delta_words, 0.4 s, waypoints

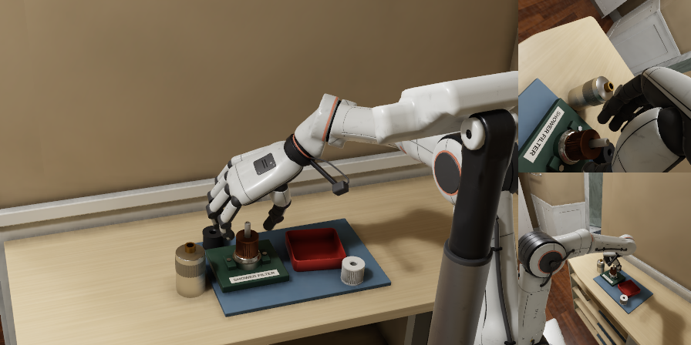R 8 973 1405, -10 94 31, -95 -1 -31, 61, tips 21 25 176, 30 108 178, 5 108 177, -18 109 173, -40 111 155. Base. Camera 1095, 1 52 86, 100 -3 0

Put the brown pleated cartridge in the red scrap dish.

R down 30 tipaway 0 open 1t500501500i500500500m500500500r500500500l500500500 B500499500
